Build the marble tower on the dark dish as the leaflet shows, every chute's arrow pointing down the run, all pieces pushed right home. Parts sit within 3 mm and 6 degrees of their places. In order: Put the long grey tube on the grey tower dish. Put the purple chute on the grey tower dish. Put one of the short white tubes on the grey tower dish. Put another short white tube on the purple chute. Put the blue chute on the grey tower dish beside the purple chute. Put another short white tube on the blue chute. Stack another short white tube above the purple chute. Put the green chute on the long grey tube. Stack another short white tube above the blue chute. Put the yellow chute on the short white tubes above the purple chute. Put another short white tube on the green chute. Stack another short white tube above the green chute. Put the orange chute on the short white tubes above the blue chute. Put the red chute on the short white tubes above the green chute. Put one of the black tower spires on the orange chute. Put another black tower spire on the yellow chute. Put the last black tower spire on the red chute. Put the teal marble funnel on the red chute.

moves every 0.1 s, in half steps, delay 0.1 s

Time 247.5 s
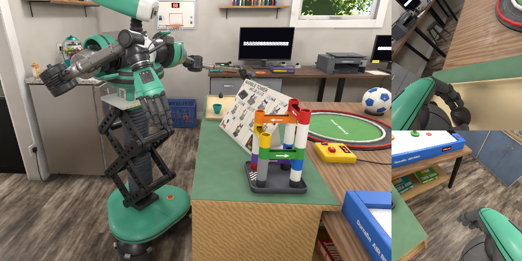C523 R472566444516594531536523410096t515488623i521606624m504606625r487607622l472604602e382549478 L599628723501600501413501451029t515477624i524434626m506432625r490459562l478460556e493570697

L482416404498516501500t501482495m500509497e471502514
L482420397498518501500t501481495i498510497m500510496r500500499e481498510
L481422395499518503500t502480494l500500499e490496507
L481420395499518503500t502479494i498511497m499511496r500499499e501490504
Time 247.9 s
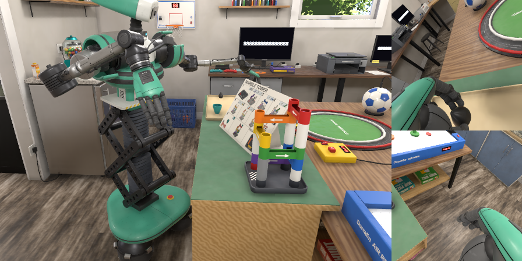C523 R472566444516594531536523410096t515488623i521606624m504606625r487607622l472604602e382549478 L596610702501600501408502461028t515476624i524434626m507433625r490459561l479460555e488570699

L482422392498518501500t502477494r500499499l500499499e508488502
L483424391498520501500t502476493i498512496e516484499
L482424392498520501500t502475492m500512495r500500499e527478497
L481424391498518501500e533474495
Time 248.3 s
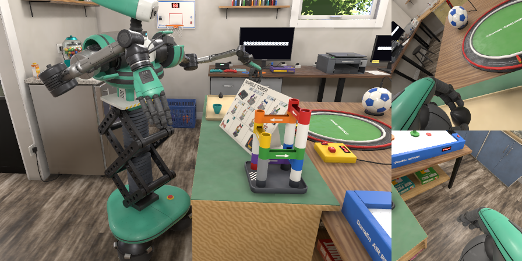C523 R472566444516594531536523410096t515488623i521606624m504606625r487607622l472604602e382549478 L592594678501600501403502474028t515476624i524434626m506433625r490458560l479459554e491567699

L481426391499518503500t502473492i498514496m500513495l500500499e538472492
L482424392499520503500e542452494
L482424392498520501500t502471490i498515495m500514494r500499499e543440493
L480428389498520501500
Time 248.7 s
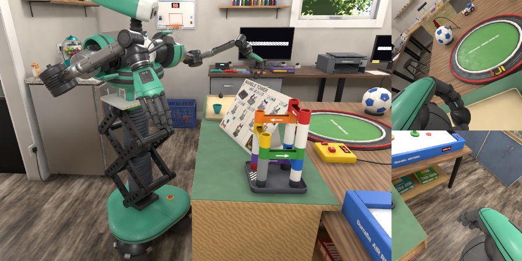C523 R472566444516594531536523410096t515488623i521606624m504606625r487607622l472604602e382550478 L588577655501600501401501488028t515476624i524434626m506433625r490459559l478459553e499558698

L481430388498518501500t503469489i497515495m500515494
L481448383498520501500
L479466377498522501500t504467488i497516495m499516494r499500499l500500499
L477482374500522500500
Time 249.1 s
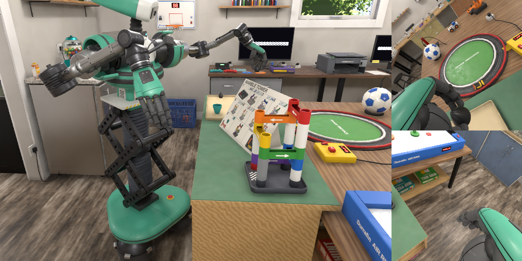C523 R472566444516594530536523410096t515488623i521606624m504606625r487607622l472604602e382549478 L584565629501600500400501503027t515476624i524434625m507433625r490458559l478459553e510544692

L479492373500522500500t504465487i497518494m499517493l500499499
L479496373498522501500
L477496371498522501500t504464485i497519493m499518492r500499498e540430438
L477496371497522499500t504465486l500500499
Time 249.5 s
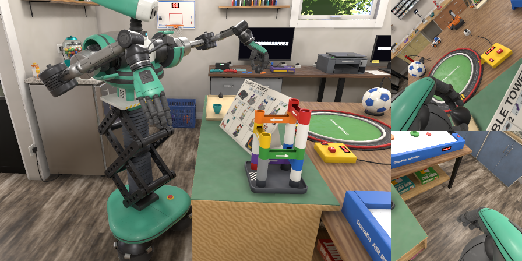C523 R472566444516594530536523409096t515488623i521606624m504606625r487607622l472604602e382549478 L579563601500600500402500520027t515476624i524434626m506433625r489458558l478458552e519529680

L480494372499522498500t504466487i498518494
L479496370499522498500m500517493
L477496371497522499500t503467488
L477496371497522499500t503469489i497516495m500516494e521462405
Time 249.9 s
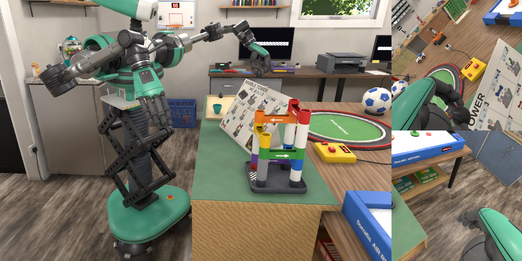C523 R472566444516594530536523409096t515488623i521606624m504606625r487607622l472604602e382549478 L573563572500600500407500536027t515475624i525434626m506433625r490457556l478459551e527518661

L480498372497522499500t503471490m500515494e515466399
L480498372497522499500t503472490i497515495e510476395
L479498370497522499500t503473491m500514494e506488393
L479496370499522498500i498514495e500496390
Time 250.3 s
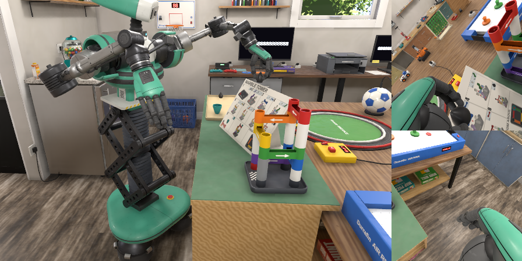C523 R472566444516594530536523409096t515488623i521606624m504606625r487607622l472604602e382550478 L568563544499600500414499551027t515476624i524434626m506433625r490457556l478459551e529513638

L480496372499522498500t503471490i497515495m500515494e491500391
L479500373497522499500t503469489i497516495m500516494
L480498372497522499500t503467488i497517494m499516493
L481500373498522497500m499517493
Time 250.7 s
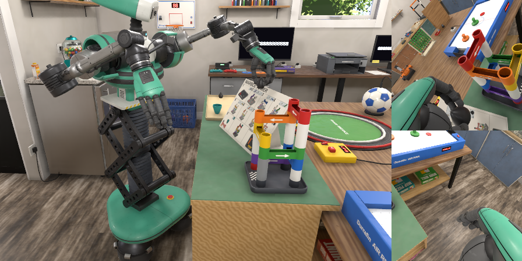C523 R472566444516594530536523409096t515488623i521606624m504606625r487607622l472604602e382549478 L563563515498600500424499564027t515476624i524434626m506433625r490457556l478459551e526515612

L481498381498520497500
L486498399497516499500t503468488m500516493
L491498425497512499500
L496500462498506497500t503469489
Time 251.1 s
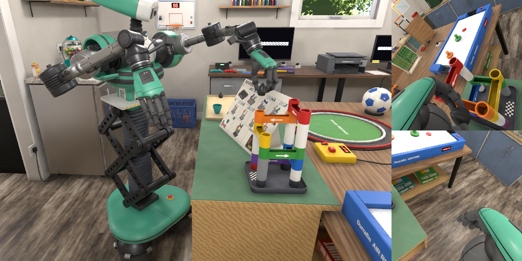C523 R472566443516594531536523410096t515488623i521606624m504606625r487607622l472604602e382549478 L558563492498600500433498574027t515476624i524434625m506433625r490457556l478459551e514523588

L503498491498502497500t503467488
hold
L504498502
L500504500
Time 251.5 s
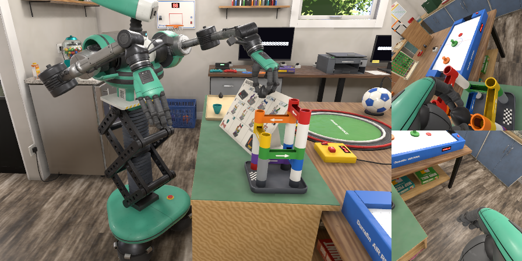C523 R472566444516594531536523410096t515488623i521606624m504606625r487607622l472604602e382549478 L558563489499600499435500576027t515476624i524434625m506433625r490457556l478459551e513524587

L499522498501500497500t503468488
L498540501
L501546502501500497500t502469489e510506508
L501544502t503467487m500517493
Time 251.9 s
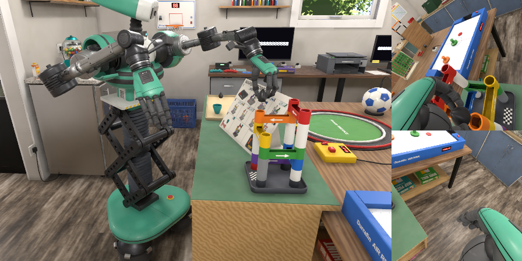C523 R472566443516594531536523410096t515488623i521606624m504606625r487607622l472604602e382550478 L558570489500600500435500576027t515476624i524434625m506433625r490457556l478459551e514526588

L500536500
L500528500
L500520500
L498518501
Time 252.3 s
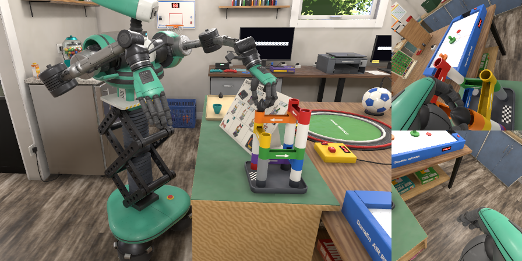C523 R472566444516594531536523410096t515488623i521606624m504606625r487607622l472604602e382549478 L558576488501600499435501576027t515476624i524434625m506433625r490457556l478459551e515527589

L501522502t504464486i497518494m499517493
L503522501t504462485i497519494m499518493
L503522501t504460483i497519493
Li498520493m500518493
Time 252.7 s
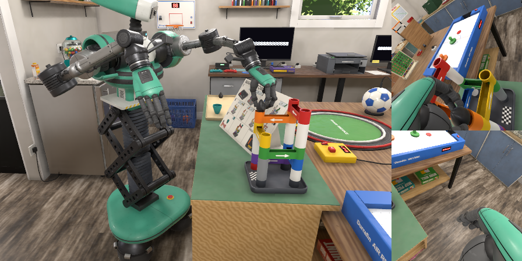C523 R472566444516594530536523409096t515488623i521606624m504606625r487607622l472604602e382550478 L557577488502600498435502576027t514476624i523435625m505434624r490457556l478459551e516528589

L504522502i498519493
Lt504461484
L503520501t505462484
L503512501t505464486i497518494m500517494
L502504503t504465487i497517494m500516494
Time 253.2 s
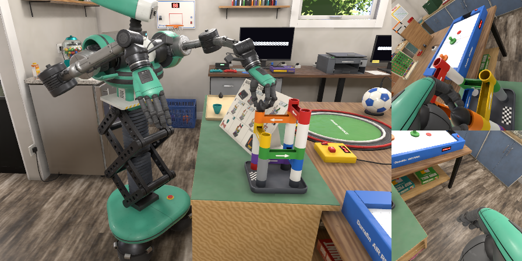C523 R472566444516594530536523410096t515488623i521606624m504606625r487607622l472604602e382550478 L558577488502600498435502576027t514476624i524435625m506434624r490457556l478459551e516528589

L501498502502500503500t504466487
L501496502503500505500t503467488i498516494m499515494
L498494501504500507500t503468489i498516495
L498494501504500507500t503469490m499514495
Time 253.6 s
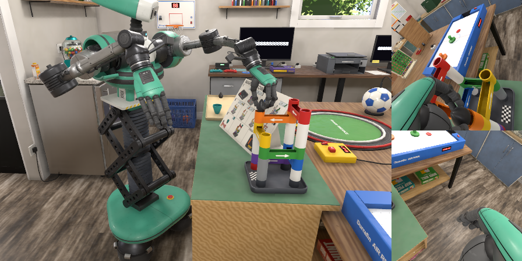C523 R472566444516594531536523410096t515488623i521606624m504606625r487607622l472604602e382550478 L558576489499600501434499575027t515476624i524435625m506433624r490457556l478459551e515528587

L497496499503500505500i497515495
Lt503470490
Lt503471490i497515495
Lt503472491i498514495m500513495
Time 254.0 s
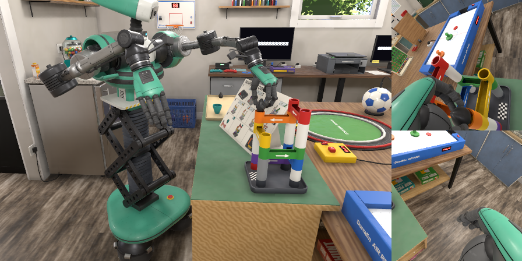C523 R472566443516594531536523410096t515488623i521606624m504606625r487607622l472604602e382550478 L557576489496600503434496575027t515476624i524435625m505433625r490457556l478459551e513529586

Lt503471491i498515495m500514495
Lt503467488i498517494m500516493
Lt503466487
L498498501
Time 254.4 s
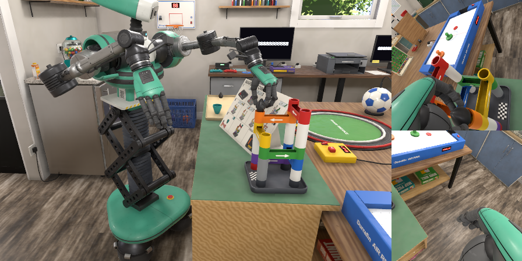C523 R472566444516594531536523410096t515488623i521606624m504606625r487607622l472604602e382550478 L557576489496600503434496575027t514476624i524435625m505433625r490457556l478459551e513529586

Li497517494
L499500503t504466487
Lm500517493
hold
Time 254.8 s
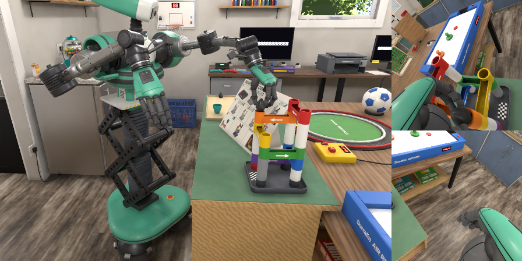C523 R472566444516594531536523410096t515488623i521606624m504606625r487607622l472604602e382550478 L557576489496600503434496575027t514476624i524435625m505433625r490457556l478459551e513529586

L500502500
L500506500
L500510500
L500510500t504467488m500516493
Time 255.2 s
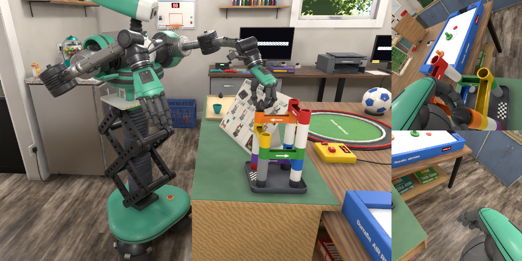C523 R472566444516594531536523410096t515488623i521606624m504606625r487607622l472604602e382550478 L557577489496600502434496575027t515476624i524435625m505434625r490457556l478459551e513529586

L501514502
L501518502
L502500499t503466487
L502500499
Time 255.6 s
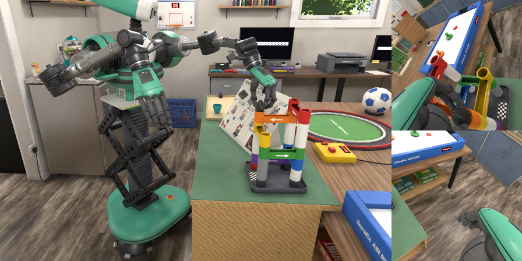C523 R472566444516594530536523410096t515488623i521606624m504606625r487607622l472604602e382550478 L557577489496600503434496575027t515476624i524435625m505434624r490457556l478459551e513529586

hold
hold
hold
hold
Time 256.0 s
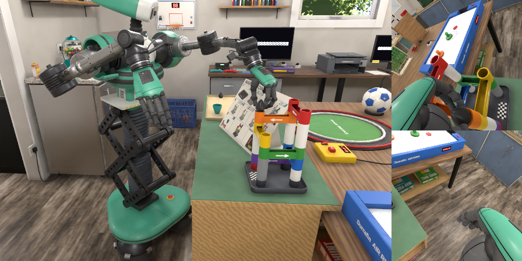C523 R472566444516594531536523410096t515488623i521606624m504606625r487607622l472604602e382550478 L557577489496600503434496575027t515476624i524435625m505434624r490457556l478459551e513529586

hold
L501504502
L501506502
hold
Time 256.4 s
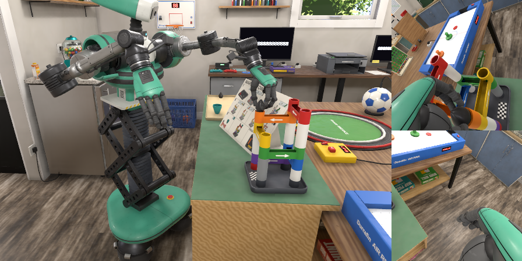C523 R472566444516594531536523410096t515488623i521606624m504606625r487607622l472604602e382550478 L557577489496600502435496575027t515476624i524435625m505434624r490457556l478459551e514529586

L500506500
hold
L502504499
hold
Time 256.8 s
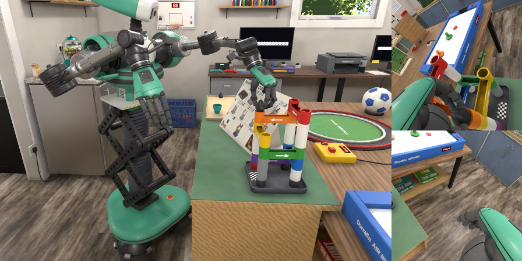C523 R472566444516594531536523410096t515488623i521606624m504606625r487607622l472604602e382550478 L557577489496600502434496575027t515476624i524435625m505434624r490457556l478459551e513529586

L499502503
hold
L501502502
L503500501
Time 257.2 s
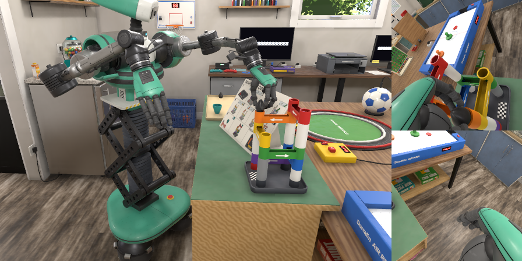C523 R472566444516594531536523410096t515488623i521606624m504606625r487607622l472604602e382550478 L557577489496600502434496575027t514476624i524435625m505434624r490457556l478459551e514529587

L504500499
L503502501
L498506501
hold
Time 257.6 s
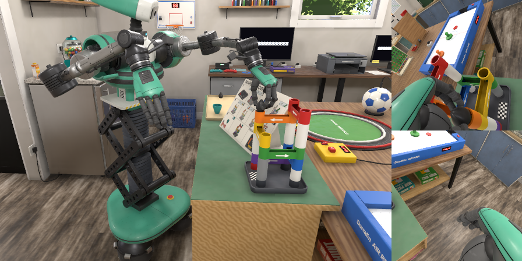C523 R472566444516594531536523410096t515488623i521606624m504606625r487607622l472604602e382550478 L557577489496600502434496575027t514476624i524435625m505434624r490457556l478459551e514529586

L503506501i497518493m500517493
L503506501
L501504497
L501502497t503465487
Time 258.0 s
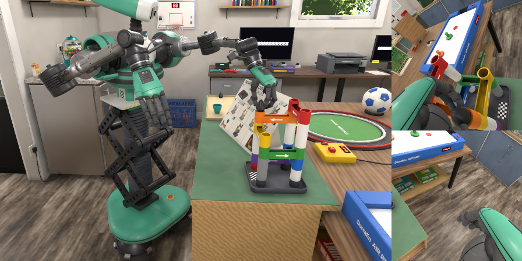C523 R472566444516594531536523410096t515488623i521606624m504606625r487607622l472604602e382550478 L557577489496600502434496575027t514476624i525435625m505434624r490457556l478459551e513530586

L501502497t503464486i496518493
L499500498
L496500498
L497502499
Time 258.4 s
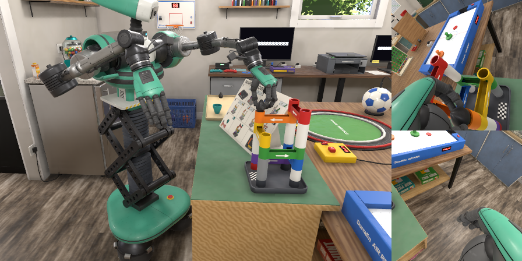C523 R472566444516594531536523410096t515488623i521606624m504606625r487607622l472604602e382550478 L557577488496600503434495575027t514476624i523435625m505434624r490457556l478459551e513530585

L500504500
L503504501
L501506502
L501506502t504465487i499518494m501517493
